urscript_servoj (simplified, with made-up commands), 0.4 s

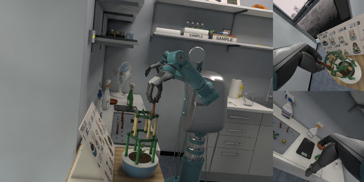R joints 86 66 -36 132 81 -107 55, 411 -290 347, 0 0 -100, 100 0 0, 96, tips 15 -12 123, 21 106 124, 4 106 125. L joints 95 85 -46 71 58 -96 19, 394 705 368, -4 -1 -100, -70 -72 3, 18, tips 15 -30 125, 22 -63 125, 4 -61 124. Torso joints 283. Base. Camera 420 1710 607, 6 -98 -20, -99 -8 12
right: servoj([1.5026, 1.1519, -0.6308, 2.2961, 1.4109, -1.8680, 0.9640])
right: rq_move(0)
right: set_thumb([0.015, -0.012, 0.123])
right: set_index([0.021, 0.106, 0.124])
right: set_middle([0.004, 0.106, 0.125])
left: servoj([1.6647, 1.4901, -0.7969, 1.2422, 1.0160, -1.6790, 0.3341])
left: rq_move(208)
left: set_thumb([0.015, -0.030, 0.125])
left: set_index([0.022, -0.063, 0.125])
left: set_middle([0.004, -0.061, 0.124])
set_torso([0.283])
set_base([0.000, 0.000, 0.0000])

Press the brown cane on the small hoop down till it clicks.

left: servoj([1.6650, 1.5180, -0.7794, 1.2890, 1.0252, -1.6504, 0.3565])
left: rq_move(209)
left: set_thumb([0.015, -0.030, 0.124])
left: set_index([0.021, -0.063, 0.125])
left: set_middle([0.004, -0.063, 0.125])
set_base([0.000, 0.000, 0.0001])
